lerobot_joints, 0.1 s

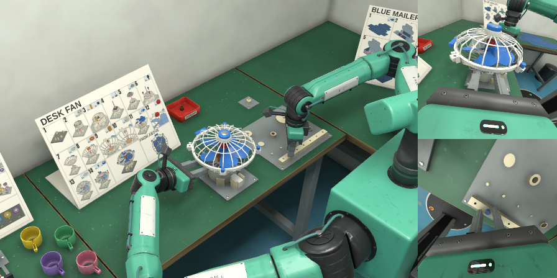R joints 101 45 -104 120 -86 81 31, 486 -171 40, 0 0 -100, 69 -72 0, 22. L joints 64 55 -69 98 146 -54 103, 588 147 100, -3 -96 -26, -100 3 0, 31. Torso joints 494. Base. Camera -219 899 1168, 54 -53 -65, -69 -72 1
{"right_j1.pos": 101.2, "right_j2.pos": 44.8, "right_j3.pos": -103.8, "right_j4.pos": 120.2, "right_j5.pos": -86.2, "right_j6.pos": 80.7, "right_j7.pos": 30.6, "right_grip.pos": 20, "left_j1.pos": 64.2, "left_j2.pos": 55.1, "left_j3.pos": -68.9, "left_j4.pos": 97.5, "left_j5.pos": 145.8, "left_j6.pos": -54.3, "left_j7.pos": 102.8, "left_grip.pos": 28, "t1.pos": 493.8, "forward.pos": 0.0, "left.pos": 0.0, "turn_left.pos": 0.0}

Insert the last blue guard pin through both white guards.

{"right_j1.pos": 101.2, "right_j2.pos": 44.9, "right_j3.pos": -103.8, "right_j4.pos": 120.3, "right_j5.pos": -86.2, "right_j6.pos": 80.8, "right_j7.pos": 30.6, "right_grip.pos": 0, "left_j1.pos": 64.1, "left_j2.pos": 55.1, "left_j3.pos": -68.9, "left_j4.pos": 97.6, "left_j5.pos": 145.8, "left_j6.pos": -54.2, "left_j7.pos": 102.7, "left_grip.pos": 19, "t1.pos": 493.8, "forward.pos": 0.0, "left.pos": 0.1, "turn_left.pos": 0.0}
